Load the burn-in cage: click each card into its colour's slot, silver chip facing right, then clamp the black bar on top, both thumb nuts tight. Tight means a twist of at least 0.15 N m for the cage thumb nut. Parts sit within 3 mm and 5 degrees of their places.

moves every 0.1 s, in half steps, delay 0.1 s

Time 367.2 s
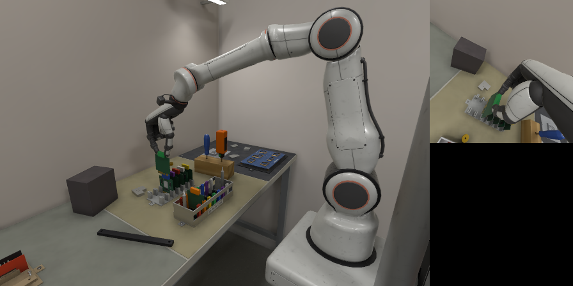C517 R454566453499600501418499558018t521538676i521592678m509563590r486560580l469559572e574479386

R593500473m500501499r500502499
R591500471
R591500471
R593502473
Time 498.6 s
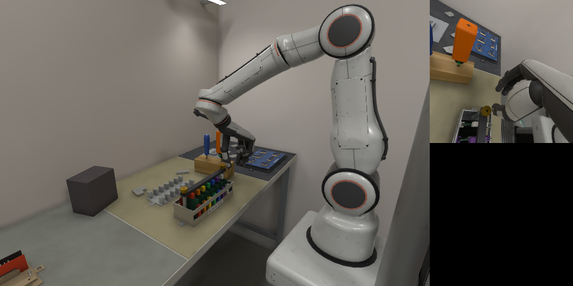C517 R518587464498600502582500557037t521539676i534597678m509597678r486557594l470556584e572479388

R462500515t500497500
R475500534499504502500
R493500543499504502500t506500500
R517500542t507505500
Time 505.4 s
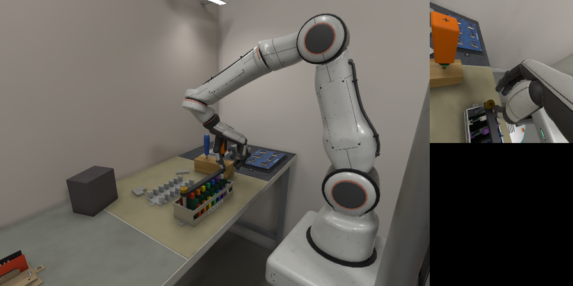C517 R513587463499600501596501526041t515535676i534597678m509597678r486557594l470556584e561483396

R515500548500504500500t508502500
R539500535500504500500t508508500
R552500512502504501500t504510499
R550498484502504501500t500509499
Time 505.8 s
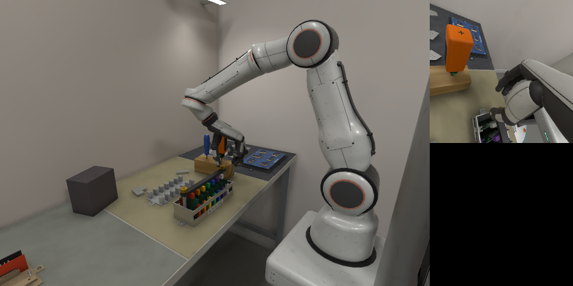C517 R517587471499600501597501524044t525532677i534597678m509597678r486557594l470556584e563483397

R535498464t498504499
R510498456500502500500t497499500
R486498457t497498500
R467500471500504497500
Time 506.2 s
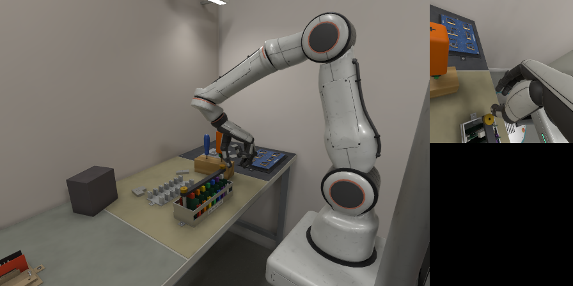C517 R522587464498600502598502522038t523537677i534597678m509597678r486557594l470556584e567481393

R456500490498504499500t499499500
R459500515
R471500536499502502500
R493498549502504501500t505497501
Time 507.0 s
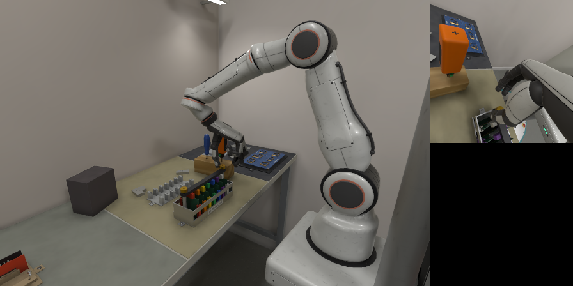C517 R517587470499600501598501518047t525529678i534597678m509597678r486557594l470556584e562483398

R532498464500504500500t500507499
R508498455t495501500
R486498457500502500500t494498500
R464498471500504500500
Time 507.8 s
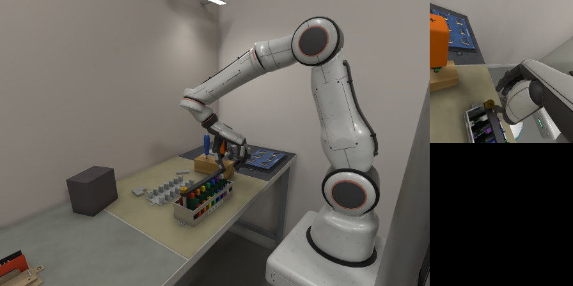C517 R513587462500600501599500513039t516537676i534596678m509597678r486557594l470556584e558484398

R464502512504500480500t506502500i500498499m500499500
R482504503503502487500t503510498i499495499m500496499r500500498l501500499
R499500502t500502500i499500500m500499500r499500500l501500501
Ri500501500r500500501
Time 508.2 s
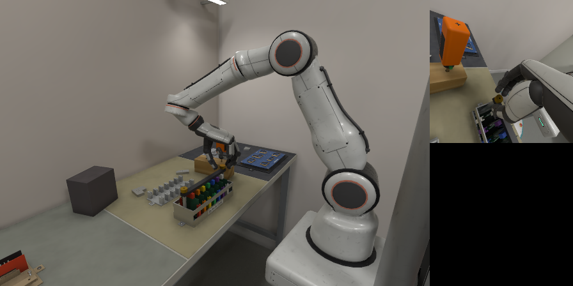C517 R507588464510599503599489512027t522543676i533590678m509592677r486557593l470556584e550489402

Rt500500501i500497501m500497501r500500501
Rt500504500i500495500m500491500
Rt500505500i500495500m500495500
Rt500505500i500494500m500494500
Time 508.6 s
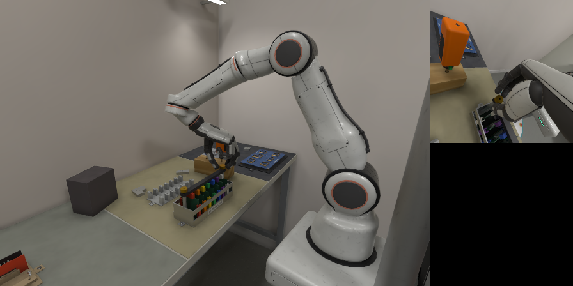C517 R508588464510599503599490512021t522544677i533587678m509586678r486557594l470556585e550489402

Rt500501500m500499500
Rt500506498i500497499m500496498r500500499l500500499
Rt501514495i499496497m499493496r500500496l500500496
Rt501517495i499495497m499492496l501500496
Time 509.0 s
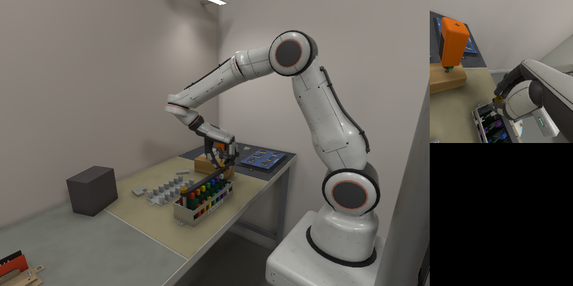C517 R508588464510599503599490512017t521546676i533583678m509585678r486557593l470556584e550489402

Rt501517495i499494498m499491496r500500496l501501496
Rr500500496l501501496
Rr500500496
Rr500501496l500501497
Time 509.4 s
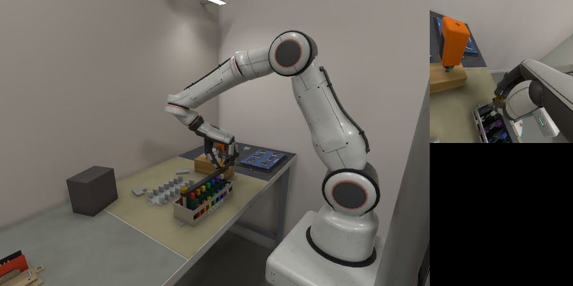C517 R508588465510599503599490512015t521548676i533583677m508585678r486557587l470557578e550489402

Rr500501496l500501497
hold
Rr499501496l500501497
R504496498
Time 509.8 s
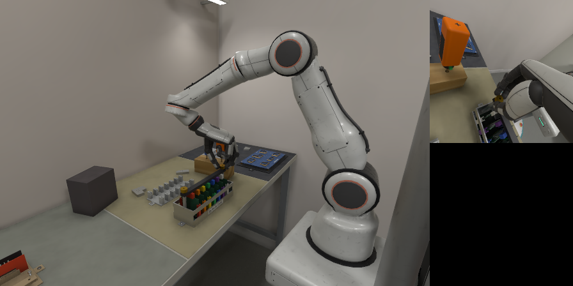C517 R508588465510599503599490512015t521548676i533583677m508585678r486558583l470558575e550488402

hold
Rt502517495i499494498m500490496r500502498l500501499
Rt502520494i499493498m500489496
Rt502523492i498492497m500488495r500502499
R504496498500502500500t502524492i498491497
R503496500500524500500
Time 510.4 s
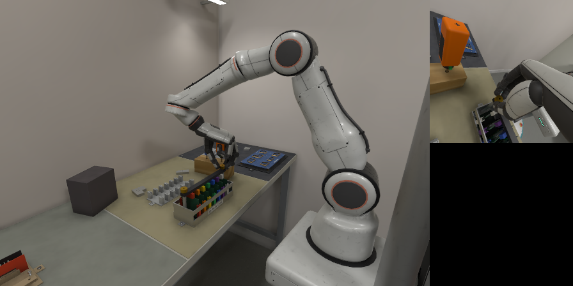C517 R508588464510599503599490512014t521548676i533582677m509584678r486560579l469560573e550488401

R504496501499552502500
R505496504499568502500
R504496501499570502500
R504496498499548502500t506524492i499494498m499486494
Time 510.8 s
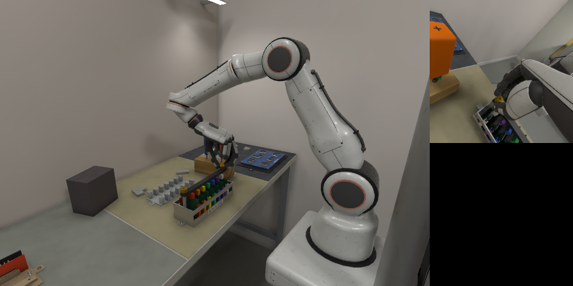C517 R508588465510600499596491474014t518548676i533580677m509585678r486561580l469560573e546494410

hold
hold
R503496497499532502500t509523492i498496498
R504496498499562502500
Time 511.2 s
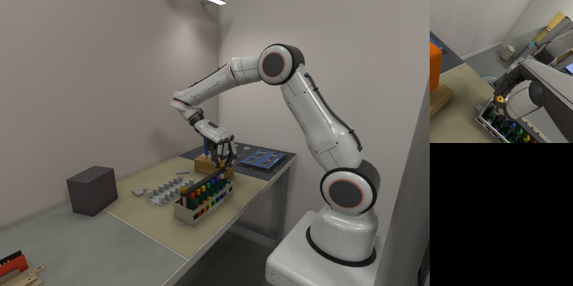C517 R508588465509600498591491459013t518548676i534580677m510585678r486561580l469560573e546495413

R504496501497572500500
R504496498499568502500
R503496497499544502500t509523492i499495498m498484492
hold
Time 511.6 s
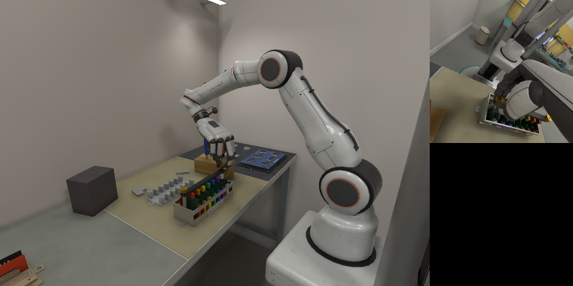C517 R509588465506600494561491421013t517549675i533580676m510586679r486561580l469560573e548497420

R500496497t512523492
hold
R501496496499508502500
R503496497499532502500
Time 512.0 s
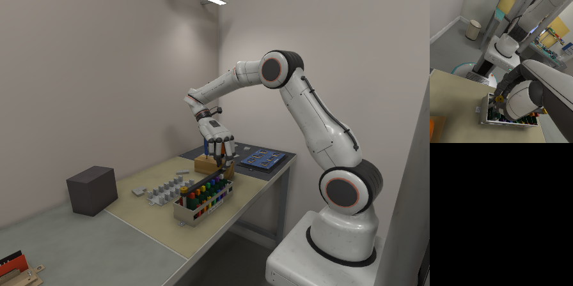C517 R509588465505600493559491420013t517549675i533580676m509586678r486561580l469560573e548497420

R503496497500558500500
R503496497499572502500
R500496497497570503500t506521493i499497499m499481491
R500496497499544504500t504517495i499499500m500483492
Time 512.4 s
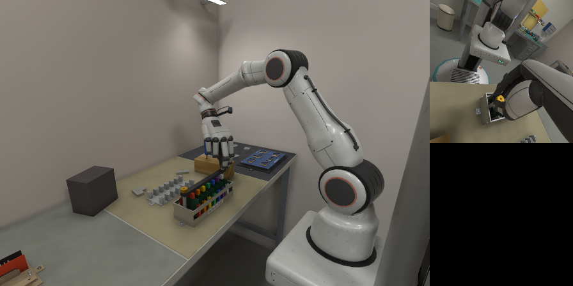C517 R510588465502600491522491403009t526552675i533578676m508587679r486561580l469560573e555496423

R497494497500518503500t501516495i499499500m499481491
Rt501518494m499480490
Rt501518494
Rt501514495m500484493
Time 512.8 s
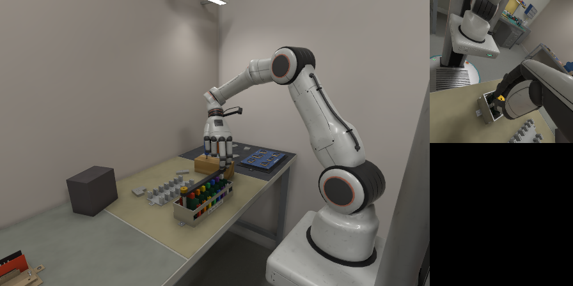C517 R510588465500600491510491401010t525552675i533577676m509588679r486561580l469560573e556495422

Rt500505499m500494498
Rt500499500i500501500m499500500
Ri500502500m499501500
Rt501498500i500502500m499501499
R495496496t501498500i500503500m500501499
Rt500494500i500509501m500504499r500499502l500499502
Rt498487501i501519502m500510499r500496504l500500504
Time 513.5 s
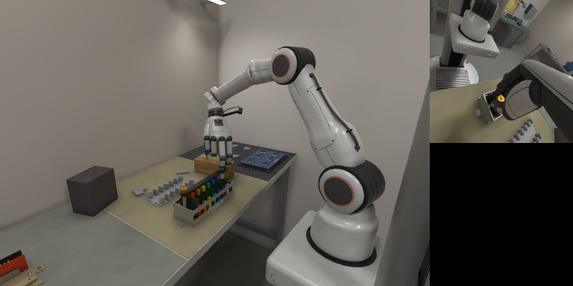C517 R510587465500600491509491401018t525548675i533583676m508592678r486560580l469560573e556495422

Rt497487501i500521501r500498508l500498505
Ri500511501m501504500r500499506l501497508
Rt498496500i500502500r500500504l502497505
Rr500500503l501498504
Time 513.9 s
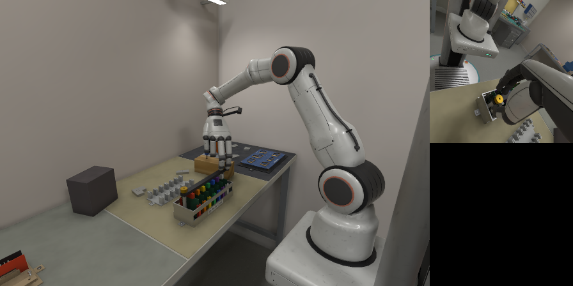C517 R509587465500600491509491401044t522535676i533600678m509599678r486558588l469556581e556495422

Rr500500503l500500502
Rr500500503l500500503
R501496498r500500503
R501492498r500500503
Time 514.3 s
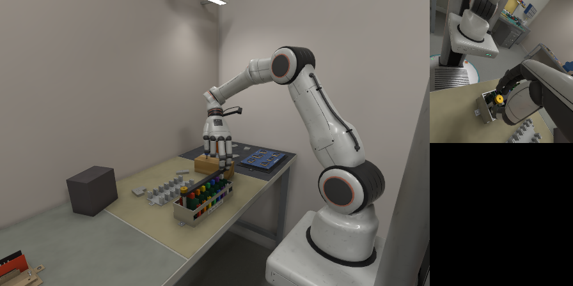C517 R509587465500600491509491401044t522534676i534599678m509599678r486557592l469556584e556495422

R501486498t500496501i500503501m500504500
R503472500t500491501i500508501m500508500
R504458498502496501500t500492500i500507500
R506442492509488505500
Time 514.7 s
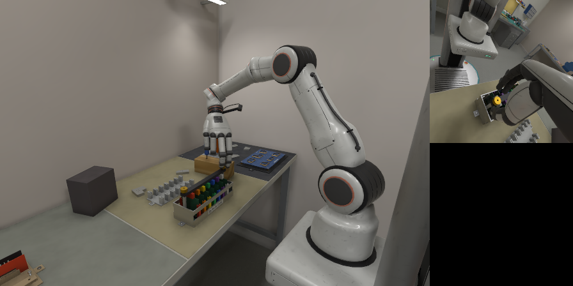C517 R509581465499600491510491401058t522527677i534606678m509606678r486557594l469556585e557493421

R509432486515476507500
R515426479524466509500
R519426477530460511500
R520426475530456511500
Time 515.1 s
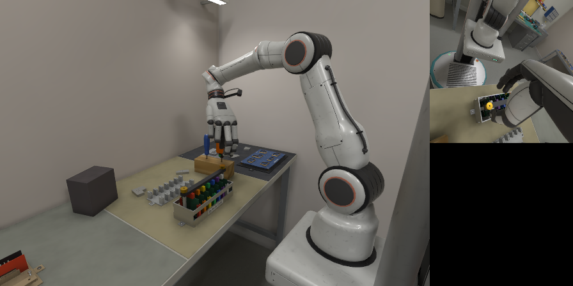C517 R512566462492599507533510406061t521525676i534607678m509607678r486557594l469556585e564485406

R521430478527458512500
R516446484521468509500
R512464489515478504500
R507482495507488501500
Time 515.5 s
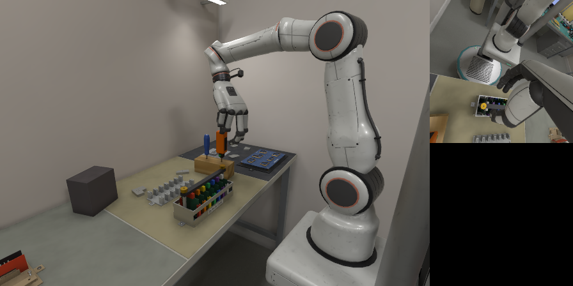C517 R514554459481596521554528420061t521525676i534607678m509607678r486557594l469556585e573480393

hold
hold
hold
hold
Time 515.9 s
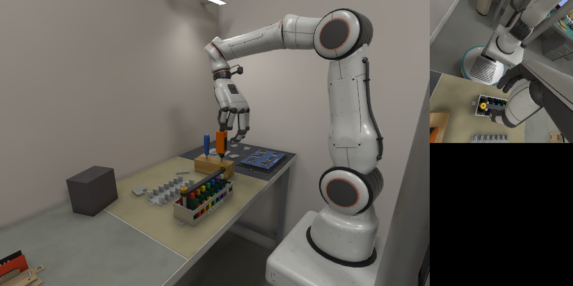C517 R514553459481596521555528421061t521525676i534607678m509607678r486557594l469556585e574480392

hold
hold
R500500500
hold
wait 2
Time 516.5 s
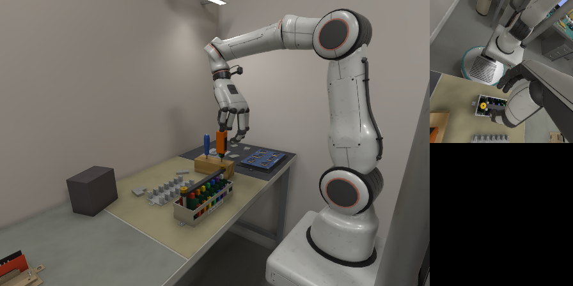C517 R514553459481596521555528421061t521525676i534607678m509607678r486557594l469556585e573480393

hold
hold
hold
hold
